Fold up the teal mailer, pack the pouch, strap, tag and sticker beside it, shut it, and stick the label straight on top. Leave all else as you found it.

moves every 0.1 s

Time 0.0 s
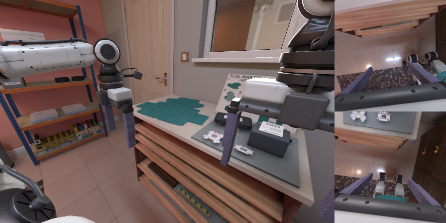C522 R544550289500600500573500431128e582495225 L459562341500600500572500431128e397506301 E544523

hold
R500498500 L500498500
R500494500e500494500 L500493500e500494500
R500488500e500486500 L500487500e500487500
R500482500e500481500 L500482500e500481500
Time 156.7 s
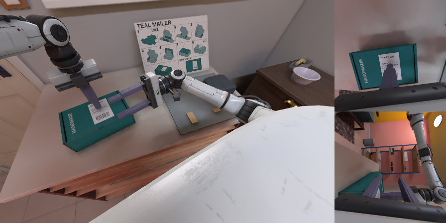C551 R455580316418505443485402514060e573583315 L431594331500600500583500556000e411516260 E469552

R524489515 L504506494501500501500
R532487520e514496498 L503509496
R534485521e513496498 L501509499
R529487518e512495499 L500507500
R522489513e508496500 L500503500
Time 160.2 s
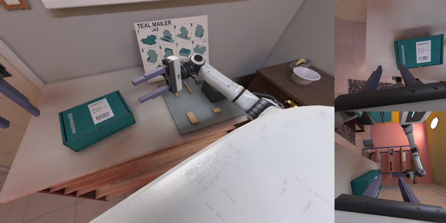C551 R474571328418505443485402514060e581581314 L397572301500600500583500556060e386504226 E469552

hold
hold
hold
hold
hold
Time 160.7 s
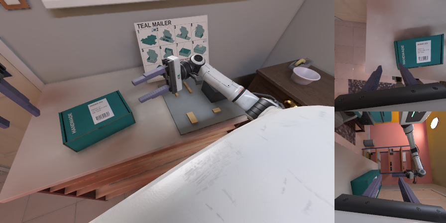C551 R474571328418505443485402514060e581581314 L397572301500600500583500556060e386504226 E469552

done
